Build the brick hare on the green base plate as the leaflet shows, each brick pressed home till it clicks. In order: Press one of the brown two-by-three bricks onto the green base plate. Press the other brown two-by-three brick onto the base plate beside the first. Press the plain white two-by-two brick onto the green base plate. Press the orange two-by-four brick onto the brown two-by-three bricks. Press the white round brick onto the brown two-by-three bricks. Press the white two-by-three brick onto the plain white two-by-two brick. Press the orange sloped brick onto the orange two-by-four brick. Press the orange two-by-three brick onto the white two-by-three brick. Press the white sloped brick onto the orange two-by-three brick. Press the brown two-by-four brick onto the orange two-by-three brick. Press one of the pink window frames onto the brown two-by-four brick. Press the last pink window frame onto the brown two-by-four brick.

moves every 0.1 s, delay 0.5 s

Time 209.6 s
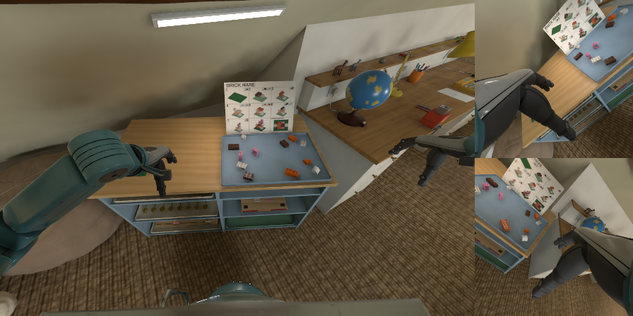C548 R626594325500600500497500600096t515488623i521606624m504606625e622583241 L451597319500600500503500400096t515512623i521394624m504394625e392581265 E498548

hold
R500502500 L500502500
R500508500e502505499 L500508500e503512500
R500515500e504511498 L500515500e505523501
R500522501e504517498 L500522501e506531502
R500526501e502521498 L500526501e505532500
R500528500e501522498 L500528500e504532500
R500525500500500500500e501522499 L500526500499500500500e503530501
R500523500e501521500 L500523500e503528502
R500522500e501521501 L500521500e503526503
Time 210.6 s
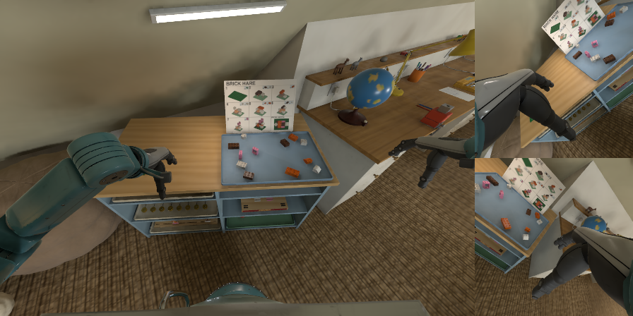C548 R626594324500600500497500600096t515488623i521606624m504606625e622582239 L451598317500600500503500400096t515512623i521394624m504394625e393581264 E498548

R500521500e501521501 L500521500e502526503
R500521500e501521501 L500521500e502527503
R500521500e501521501 L500521500e503527503
R500521500e501521501 L500523501e502527503
R500521500e501521501 L500526502499500500500e501526504
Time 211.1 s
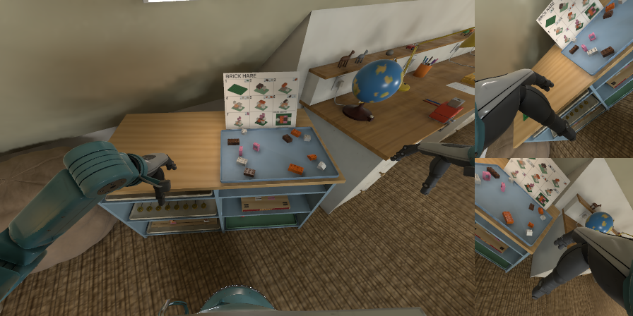C548 R626596320500600500497500600096t515488623i521606624m504606625e623582234 L451600313500600499503499400096t515512623i521394624m504394625e395586260 E498548

R500520500e501522501 L500528502498500500500e501526504
R500517499e501520502 L500525502498500500500e501524507
R500511499e502516502 L500517501498500500500e501520508
Re502507501 L500507501
hold
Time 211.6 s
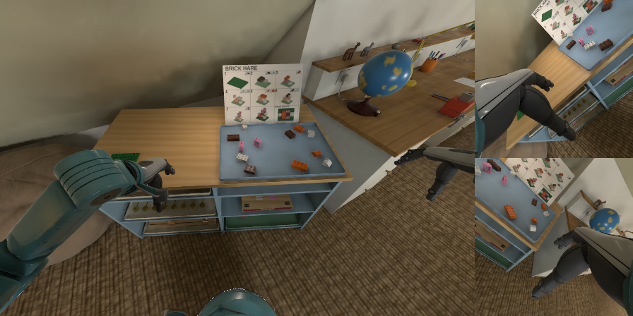C548 R626595315500600500497500600096t515488623i521606624m504606625e623581229 L451600309500600499503499400096t515512623i521394624m504394625e396588257 E498548

hold
hold
hold
hold
hold
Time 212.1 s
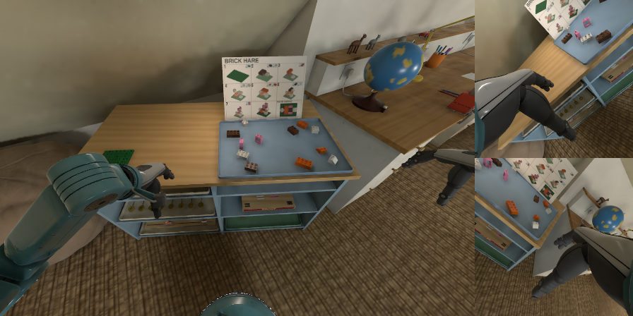C548 R627592311500600500497500600096t515488623i521606624m504606625e624581226 L452599305500600496503496400096t515512623i521394624m504394625e397590255 E498548

Ri501500500
Ri502500500m501500500
Rm502500500
Rm502500500
hold
Ri501500500
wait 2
R499501500
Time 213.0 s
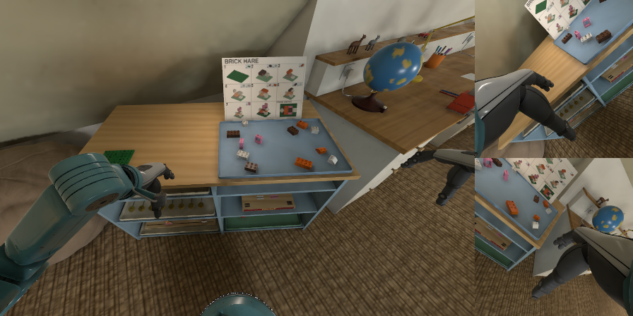C548 R627593311500600500497500600096t515488623i523605624m505606625e624581226 L452600306500600496503496400096t515512623i521394624m504394625e397590256 E498548

R497505502500498501500
R491513505499496503500e493509507
R484521510498493504500e488516514
R474528515497489505500e483521521 L500501500
R462531521497485507500e479522528
R448531527497480507500e473523535
R436528532498476506500e468521542
R425521536500472505500e464517547
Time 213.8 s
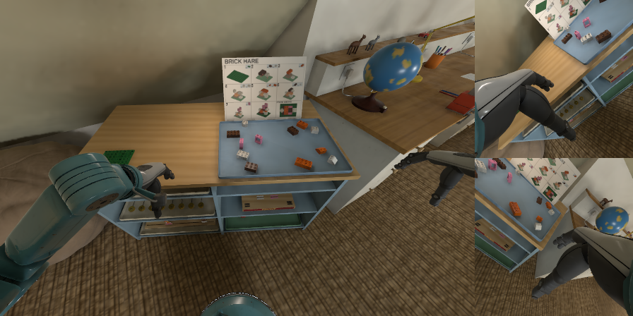C548 R624596312497600499493501600096t515488623i524605624m506606625e623583227 L452600306500600496503496400096t515512623i521394624m504394625e397590256 E498548

R417512537502469504500e461511550
R413503535504467502500e460504551
R413495530506467500500e460497549
R418488524507469498500e462492545
R428485518507472496500e466489539
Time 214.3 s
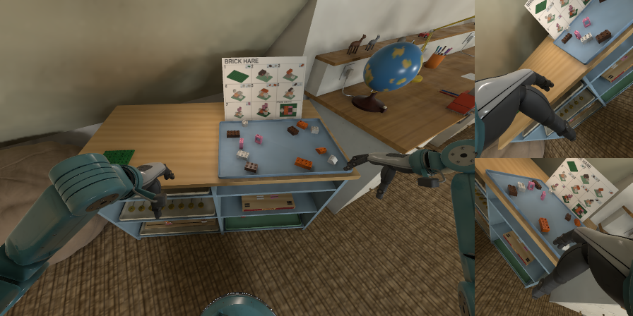C548 R598611325488599491460504592096t515488623i524605624m506606625e611594243 L452600305500600496503496400096t515512623i521394624m504394625e397590256 E498548

R441484513507476496500e471487532
R456486509506482496500
R471490505504488497500
R485495502502494499500
R495499501501498500500
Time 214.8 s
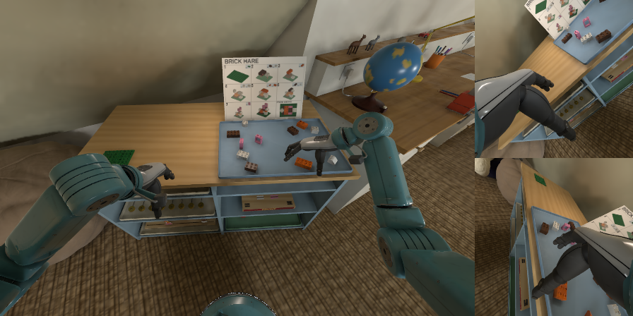C548 R555610341494600493416498555096t515488623i524605624m506606625e591594269 L452600305500600496503496400096t515512623i521394624m504394625e397590255 E498548

R500500500
hold
hold
R492504503t500502501i500495501m500498500 L493497501500501500500e488491498
R481508507t500507501i500489501m500492500 L484493501500503500500e476481494
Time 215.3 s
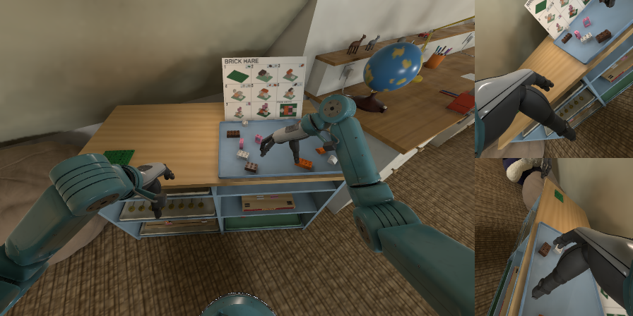C548 R538605344500600500405500532096t515488623i524605624m506606625e580589280 L452600305500600496503496400096t515512623i521394624m504394625e397590255 E498548

R465513513t500512501i500486501m500488500 L469489502500505500500e465473483
R455518517t500513501i500488500m500488500e483490513 L458485500501506500500
R457522516i500491500m500488500e491487514 L453484498501506499500
R467523513t500505499i500496500m500495500e494488511 L453484498501507499500
R481520508t500503498i500497500m500495500e495495505 L453486500501507500500
R492513504t500499500i500498500 L453487500501507500500e479465457
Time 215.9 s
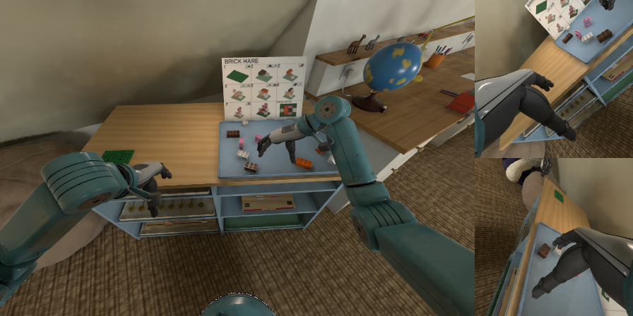C548 R534607346500600500405500532096t515490624i524600625m506603625e578589281 L448599306500600496501496400096t515512623i521394624m504394625e392586254 E498548

R499507500t500512500i499491499m500490499 L454489500501507500500e491487463
R500503500t500503500i500499500m500498500 L453491501502507500500
Ri500502500 L451493501502507500500
Rt500498499 L453495500501507501500
L464497499500505501500
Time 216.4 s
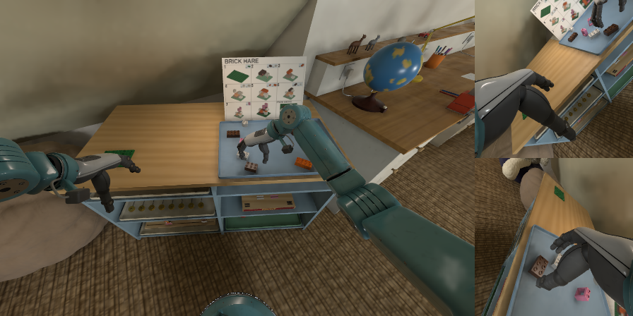C548 R516617353501600500405501532068t515504625i524586626m506589625e572584287 L425591305500600497490497401096t515512623i521394624m504394625e373567235 E498548

L477498500500503501500
L488499500
hold
L500500500500500500500
hold
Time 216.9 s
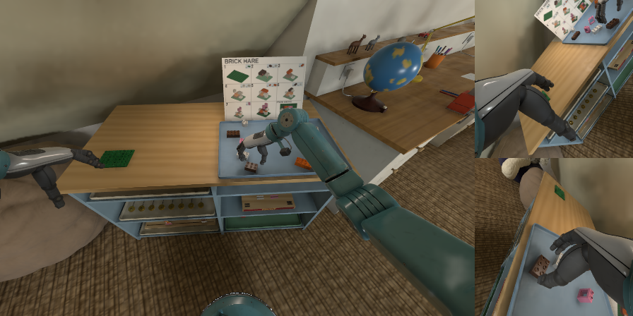C548 R516619353500600500405500533061t515508625i524585625m506585625e571585286 L401587306501600500477500403096t515512623i521394624m504394625e372568221 E498548

hold
R500507500t500503500i500499500m500499500
R501514500t500508500i500497500m500497500
R500518500t500503500i500499500m500499500
R500517500t500507500i500496500m500496500
R500514500t500498500i500499500m500499500
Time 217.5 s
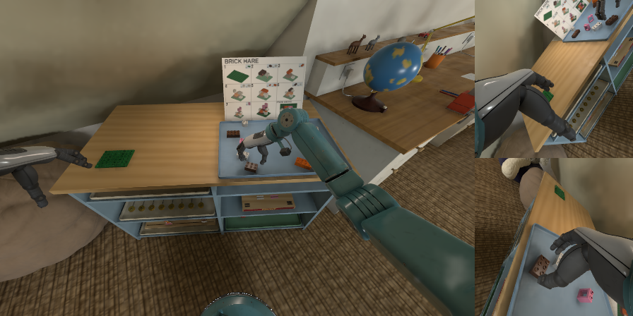C548 R516619353500600500405500533062t515509624i524585625m506585625e571585286 L395586306500600500474500404096t515512623i521394624m504394625e373568220 E498548

R500510500
R500506500
hold
hold
hold
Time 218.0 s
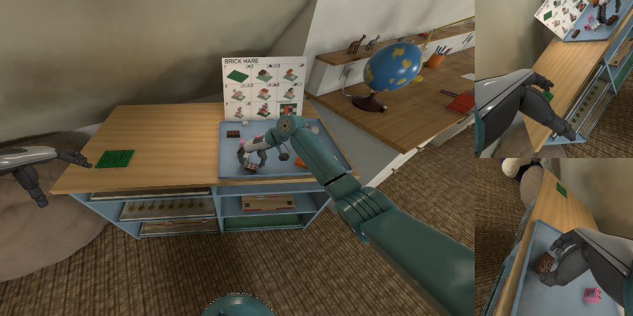C548 R516625353500600500405500533054t515514624i524583625m506583625e571586285 L395586306500600500474500404096t515512623i521394624m504394625e373568220 E498548

Rt500505500i500495500m500495500
hold
Rt500505500i500495500m500495500
Rt500504500i500495500m500495500
Rt500499500i500495500m500495500
Rt500504500i500498500m500498500
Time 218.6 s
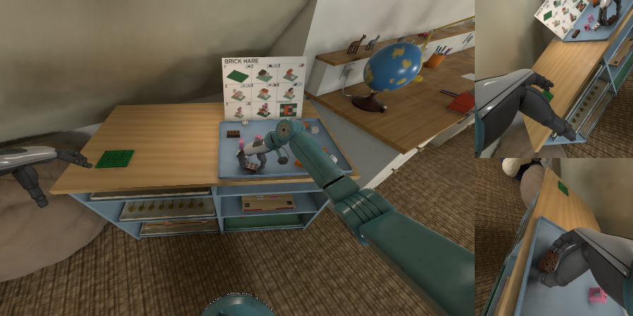C548 R516628353500600500405500533055t515512624i524582625m506582625e570587284 L395586306500600500474500404096t515512623i521394624m504394625e373568220 E498548

Rt501519497i499493499m500493498
Rt502532492i499488497m500488496
Rt503534490i499485496m500485494
Rt503534490i498482496m500483494
Ri498482496
hold
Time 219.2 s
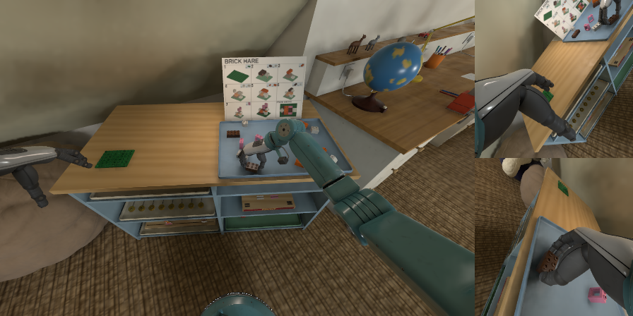C548 R516628353500600500405500533045t515515624i524575626m506575626e570587284 L395586306500600500474500404096t515512623i521394624m504394625e373568220 E498548

hold
R500492500
R500483500
R500473500
R500470500
R500472500
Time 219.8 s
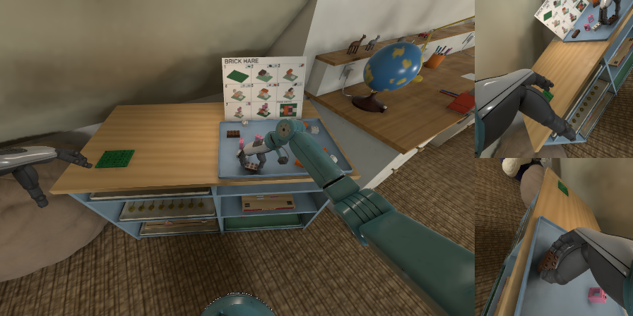C548 R516628353500600500405500533041t515518624i524575625m507575625e570587284 L395586306500600500474500404096t515512623i521394624m504394625e373568220 E498548

R500478500
R500488500
hold
hold
hold
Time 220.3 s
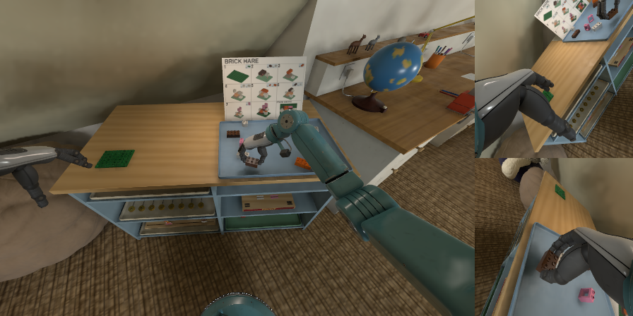C548 R516618353500600500405500533041t515518624i524575625m507575625e572585286 L395586306500600500474500404096t515512623i521394624m504394625e373568220 E498548

B503501506
B508502517
B515504529
B521507540
B526509551
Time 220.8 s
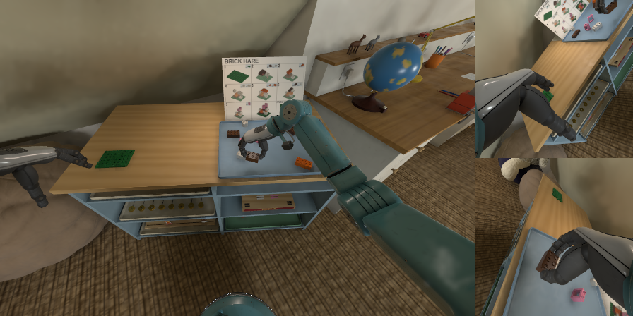C548 R516612353500600500405500533041t515518624i524575625m507575625e572583288 L395586306500600500474500404096t515512623i521394624m504394625e373568220 E498548

B529510560
B533511567
B536512572
B537513575
B538514577
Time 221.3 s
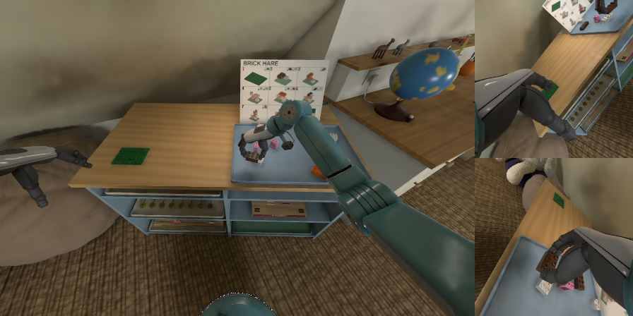C548 R516612353500600500405500533041t515518624i524575625m507575625e574583285 L395586306500600500474500404096t515512623i521394624m504394625e373569221 E498548

B538514577
B537513575
B534512570
Rt504534489m499483495 B531511564
B528510556
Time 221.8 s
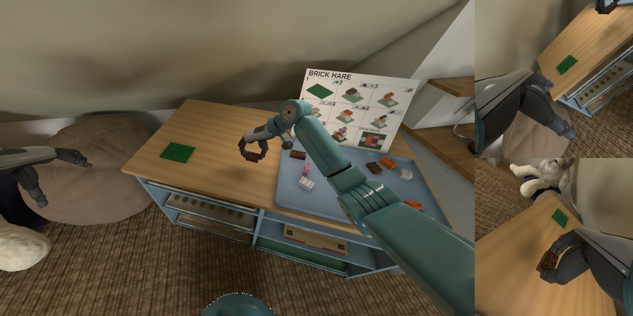C548 R516613353500600500405500533041t515518624i524575625m507575625e575583283 L395586306500600500474500404096t515512623i521394624m504394625e374569221 E498548

B524508547
B518506537
B512504526
B507502514
hold
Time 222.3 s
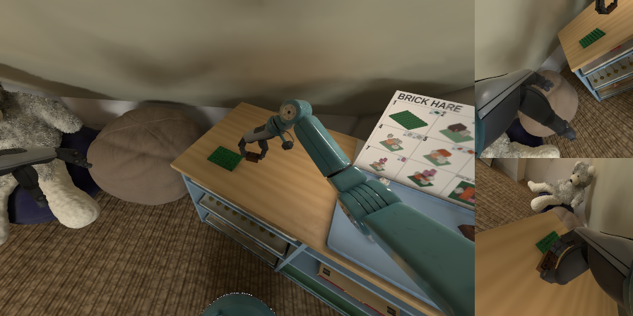C548 R516612353500600500405500533041t516519624i524575625m507575625e574583284 L395586306500600500474500404096t515512623i521394624m504394625e374569221 E498548

hold
hold
hold
hold
hold
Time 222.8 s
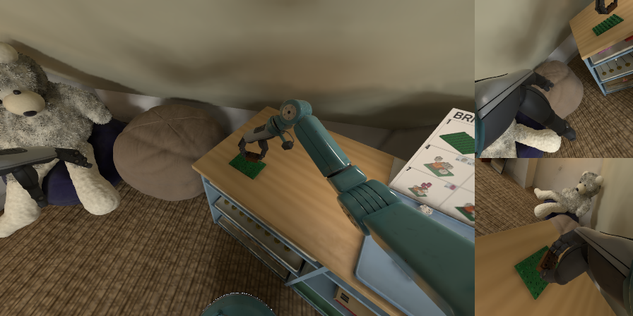C548 R516612353500600500405500533041t516519624i524575625m507575625e572583287 L395586306500600500474500404096t515512623i521394624m504394625e373569220 E498548

hold
E492497
E470490
E438480
E405469
E380460
E367456
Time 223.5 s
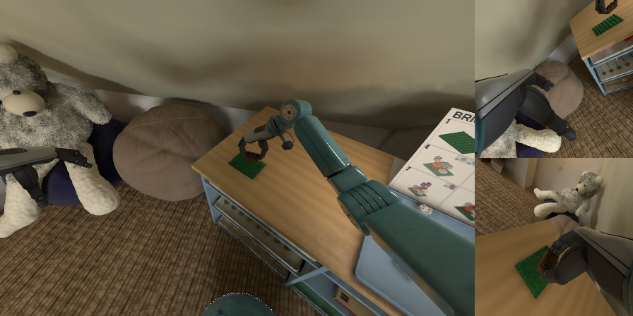C548 R516612353500600500405500533041t516519624i524575625m507575625e572583288 L395586306500600500474500404096t515512623i521394624m504394625e373568220 E498548

E369456
E386462
E416472
E451484
hold
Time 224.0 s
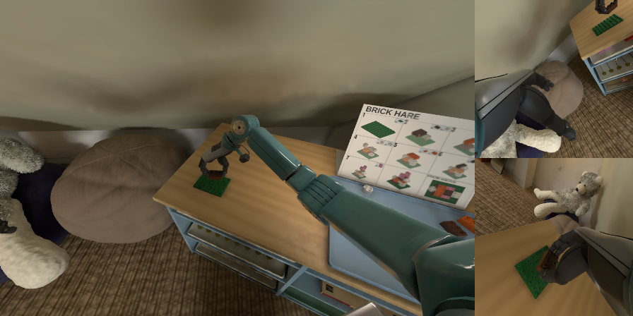C542 R473615349500600500400500498041t516519624i524575625m507575625e548585307 L375589263500600500508500400096t515512623i521394624m504394625e384571175 E478542

hold
hold
hold
hold
Rt502534489
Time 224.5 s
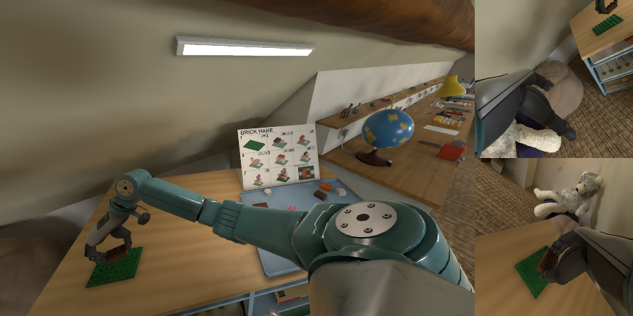C531 R412619313500600500416500445041t516519624i524575625m507575625e498590317 L376593188500600500560500420096t515512623i521394624m504394625e430575118 E446531

R499500500500501500500
R494500501500504500500
R487500502500509500500
R477501504500516500500
R471505505501520501500
R472511505501519501500
R478518503501515501500
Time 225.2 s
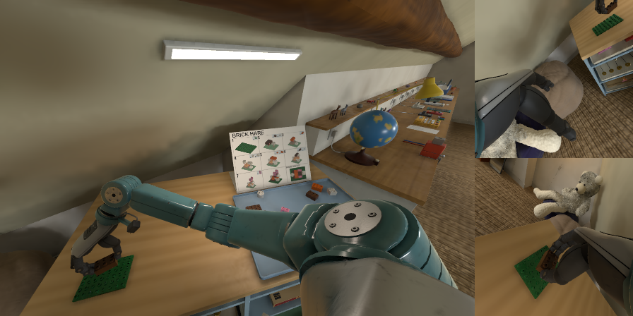C530 R410620310500600500417500444041t516519624i524575625m507575625e495590317 L377593184500600500563500422096t515512623i521394624m504394625e433576116 E445530

R487522502500509501500
R494523501500504500500
R499518500
R500512499
hold
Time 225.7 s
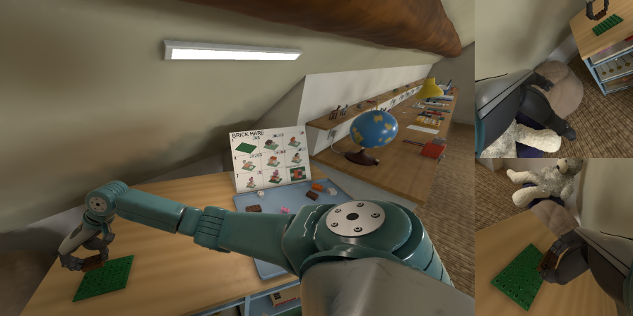C530 R398623312500600500405500469041t516519624i524575625m507575625e490588313 L377593184500600500563500422096t515512623i521394624m504394625e433576116 E445530

hold
hold
hold
hold
R500503501
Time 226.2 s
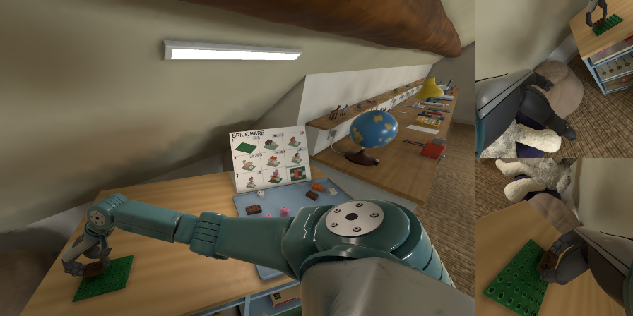C530 R395632313500600500403500475041t516519624i524575625m507575625e488589309 L377593184500600500562500422096t515512623i521394624m504394625e433576116 E445530

R501506502
R501506501
R500504501
hold
hold
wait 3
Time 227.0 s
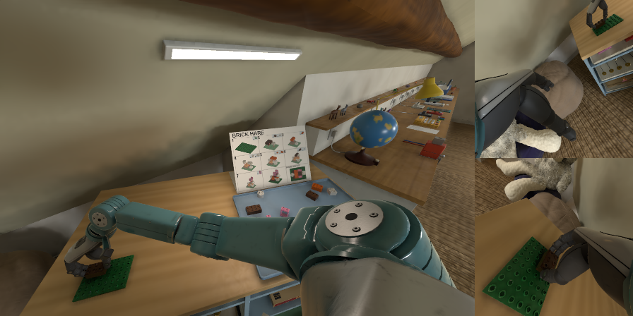C530 R396634313500600501403500475041t516519624i524575625m507575625e488589309 L377593184500600500563500422096t515512623i521394624m504394625e433576116 E445530

R500503500
R500505500
R500508500
R500512500
R500515500
R501516500
R501515500
R501514500
R501510500
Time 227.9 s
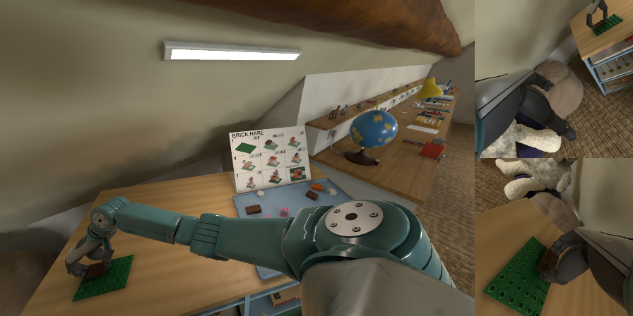C530 R395634313499600501403500475041t516518624i524575625m507575625e488589309 L377593184500600500562500422096t515512623i521394624m504394625e433576116 E445530

R502507500
R501504500
R501502500
R501502500
hold
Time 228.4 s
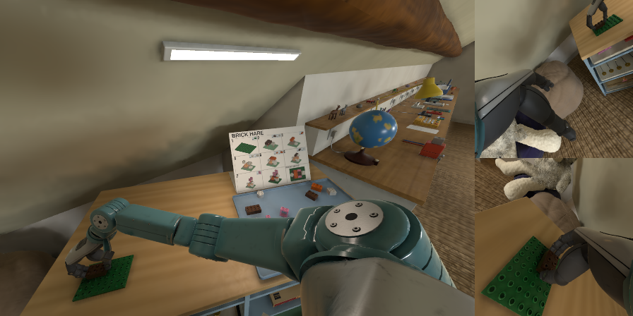C530 R394635313499600501403499475041t516517624i524573625m507573625e487589308 L376593185500600500563500422096t515512623i521394624m504394625e433576116 E445530

hold
R501502500t501518497i499491499m500492498
R501501500t500499500i500499500m500499500
Ri500501500m500501500
R501499500t500499500i500501500m500501500
R500494500t500499500i500502500m500502500
R500486501t500498500i500503500m500503500
R503475502t500493500i500508500m500508500
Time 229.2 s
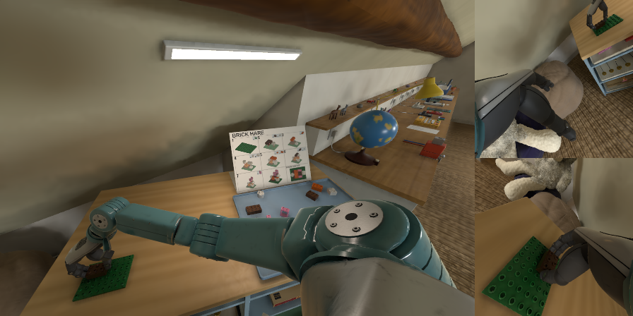C530 R395635313500600501403500475042t516517624i524574625m507574625e488589308 L377593184500600500562500422096t515512623i521394624m504394625e433576116 E445530

R509469504500501500500t500493500i500509500m500508500
R522473509500504500500t500495500i500506500
R536482515499506499500e532512522
R549492521499508499500e545517525
R557498524500509500500t500501500
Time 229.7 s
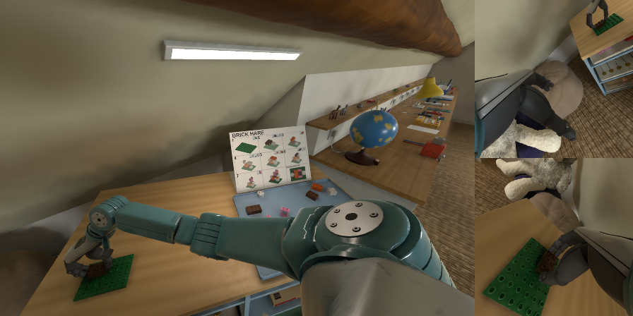C530 R395632313500600501403500475048t515514624i524577625m507577625e488589309 L377593184500600500562500422096t515512623i521394624m504394625e433576116 E445530

R561501525500510500500
R562501526499510499500
R562501526499510499500
R561501526500510499500
R561501526500510500500
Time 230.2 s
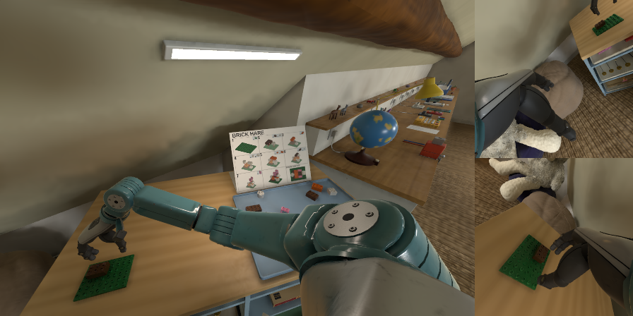C530 R409621319500600500402500483062t515508624i524585625m507585625e501593318 L377593184500600500562500422096t515512623i521394624m504394625e433576116 E445530

R561501526499510500500
R562500526499510499500
R562500526500510499500e560488497
R561501525500510499500e558486491
R561501525500510499500e554486486
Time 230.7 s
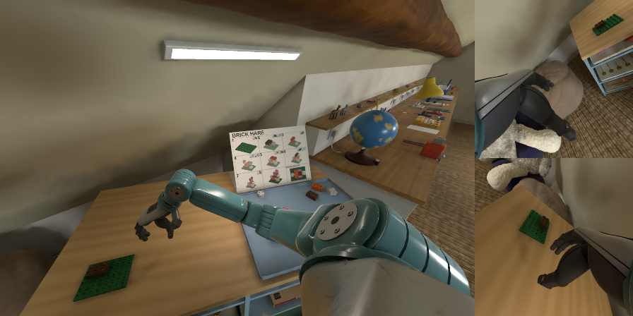C530 R444621334500600501400500502061t515509624i524585625m507585625e538599327 L377593184500600500562500422096t515512623i521394624m504394625e433576116 E445530

R561500526500510499500e549487481
R561501526500510500500e543492476
R561501526500510500500e536496472
R561501526500510499500e529499471
R562501526500510499500e523500472
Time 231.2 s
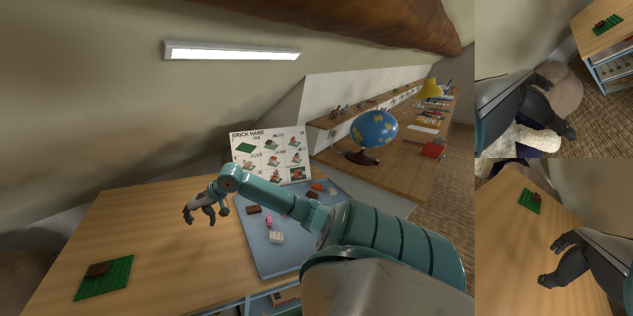C530 R473621346500600500402500519061t515509624i524585625m507585625e563594325 L377593184500600500562500422096t515512623i521394624m504394625e433576116 E445530

R562502525500510499500
R562502526500511499500
R562501526500511499500
R562502525499510499500
R561501525499510499500
